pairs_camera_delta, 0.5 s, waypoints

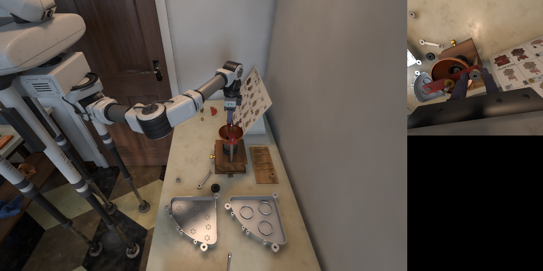R 121 -81 909, 5 75 66, 18 -66 73, 33. Base. Camera 786, -5 -74 -67

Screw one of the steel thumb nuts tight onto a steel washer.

rotation rx=-0.9 ry=-15.7 rz=-13.6 grip=-33 | base forward=+0 left=+0 turn_left=+0.0
